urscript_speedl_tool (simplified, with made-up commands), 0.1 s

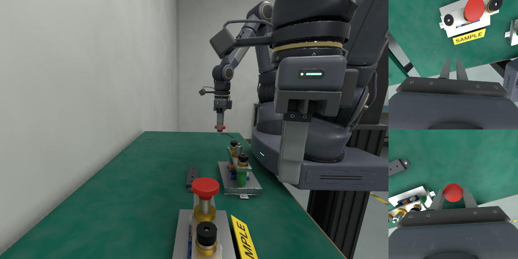R 117 175 800, 0 100 1, 27 -1 96, 46. L 115 97 208, 0 100 0, 37 0 93, 15. Base. Camera 314, 0 23 97, 100 -1 0

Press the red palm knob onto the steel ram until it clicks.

right: speedl(in_tool([-0.095, -0.210, -0.064, 0.00, 0.00, 0.00]), a=5)
right: rq_move(171)
left: speedl(in_tool([0.000, 0.000, 0.000, 0.00, 0.00, 0.00]), a=5)
left: rq_move(221)
set_base([0.000, 0.000, 0.00])
